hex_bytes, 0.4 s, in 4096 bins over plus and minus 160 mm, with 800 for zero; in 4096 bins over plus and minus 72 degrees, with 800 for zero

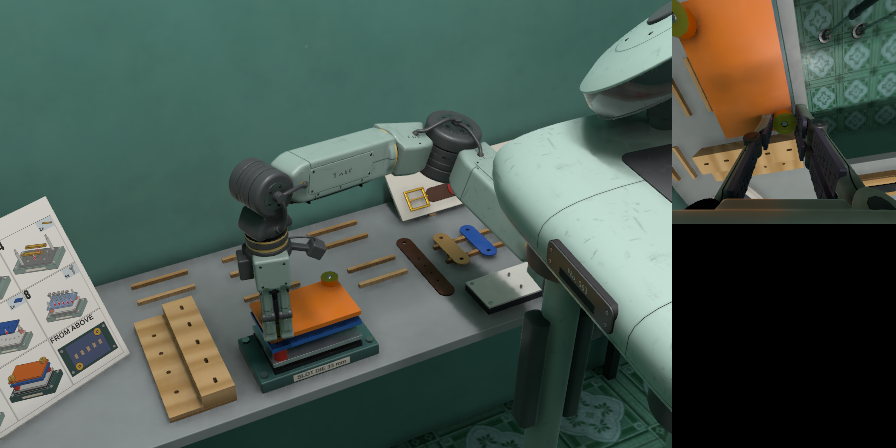R -135 871 1010, 0 100 -1, 21 -1 -98, 28. Base. Camera 1774, -3 57 82, 100 5 0

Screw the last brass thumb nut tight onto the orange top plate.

8038058008037FDD4ED18800800800
